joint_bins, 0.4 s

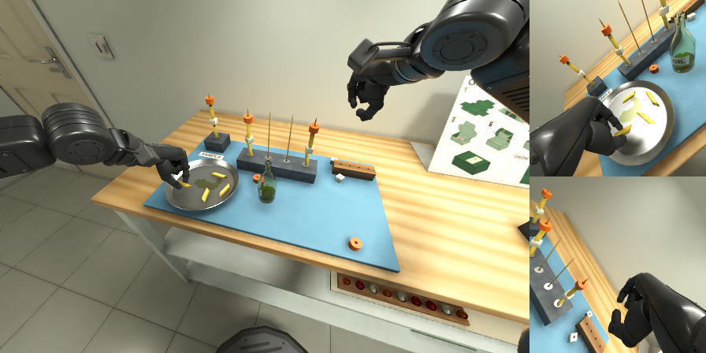R joints 122 58 -76 114 68 -92 48, 517 -273 236, 23 -17 -96, 97 2 23, 5, tips 17 33 106, 18 61 108, 7 44 74, -10 40 66, -21 39 59. L joints 128 52 -113 113 88 -49 34, 513 154 65, -1 -4 -100, -86 52 -1, 1, tips 15 -35 125, 16 -58 126, 7 -44 72, -10 -40 64, -21 -39 58. Torso joints 182. Base. Head -8 35. Camera 163 -12 407, 71 -11 -70, -14 -99 2

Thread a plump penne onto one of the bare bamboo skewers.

128 128 128 128 128 128 128 12 128 128 128 128 128 128 128 128 128 128 128 128 128 128 128 133 115 135 138 91 135 134 0 128 128 128 128 128 128 128 128 128 128 128 128 128 128 128 128 128 128 128 128 128
